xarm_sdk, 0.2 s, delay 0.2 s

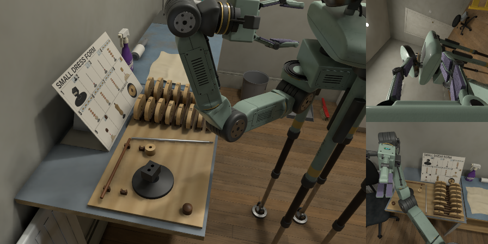R 392 251 528, -97 -24 -10, 2 31 -95, 66. Base. Camera 590 875 756, 3 -76 -65, -100 -8 4
arm.set_servo_cartesian([392.2, 251.2, 528.1, -95.8, -17.2, 105.6])
arm.set_gripper_position(465)
base.move(0.0, 0.0, 0.0)

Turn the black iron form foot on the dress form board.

arm.set_servo_cartesian([403.8, 348.7, 462.9, -107.0, -12.9, 88.1])
